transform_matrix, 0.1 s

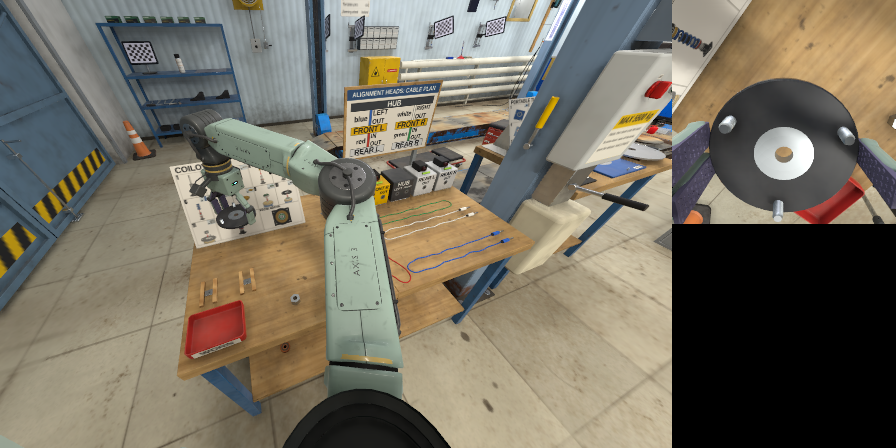R 640 454 212, 0 0 -100, -19 -98 0, 109. Base. Head 17 41. Camera 237 25 623, 72 22 -66, 30 -96 0
matrix: 0.981 -0.194 0.003 0.640 -0.194 -0.981 0.004 0.454 0.002 -0.004 -1.000 0.212; gripper: 0.109
base: 0.000 0.000 0.000
head: 0.300 0.714

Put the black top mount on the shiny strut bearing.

matrix: 0.978 -0.207 -0.001 0.652 -0.207 -0.978 0.004 0.416 -0.002 -0.004 -1.000 0.253; gripper: 0.096
head: 0.297 0.714
